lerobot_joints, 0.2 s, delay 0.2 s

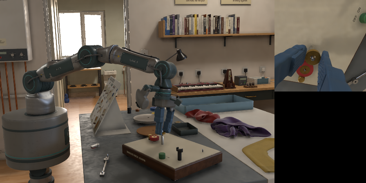R joints 41 65 39 -9 78 -159, 576 -518 108, -13 -8 -99, -86 -49 15, 26. Torso joints 152. Base. Camera 309 -1601 460, 16 97 -16, 99 -17 -3
{"j1.pos": 40.8, "j2.pos": 65.3, "j3.pos": 39.1, "j4.pos": -8.6, "j5.pos": 78.0, "j6.pos": -158.9, "grip.pos": 29, "t1.pos": 151.9, "forward.pos": 0.0, "left.pos": 0.0, "turn_left.pos": 0.0}

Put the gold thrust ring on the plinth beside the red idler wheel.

{"j1.pos": 40.8, "j2.pos": 65.7, "j3.pos": 39.8, "j4.pos": -8.6, "j5.pos": 76.8, "j6.pos": -158.7, "grip.pos": 23, "t1.pos": 151.9, "forward.pos": 0.0, "left.pos": 0.1, "turn_left.pos": 0.0}
